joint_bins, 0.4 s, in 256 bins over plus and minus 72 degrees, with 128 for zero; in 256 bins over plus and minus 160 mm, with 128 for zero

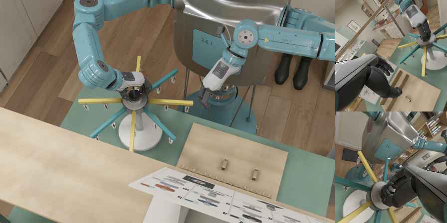R joints 113 34 -92 72 138 -102 -90, 470 -174 260, 0 0 -100, -72 69 0, 34, tips 15 22 124, 21 72 125, 4 71 125. L joints 140 35 -97 118 95 -73 66, 426 70 332, 0 0 -100, -94 34 0, 50, tips 15 -14 124, 21 -80 125, 4 -79 125. Torso joints 299. Base. Camera 1098 232 1400, -46 -21 -86, -38 92 -2

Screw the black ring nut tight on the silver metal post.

132 148 125 154 121 165 179 45 128 130 128 128 126 128 128 126 128 127 128 128 128 127 128 128 133 128 128 128 128 128 128 128 128 128 130 128 128 128
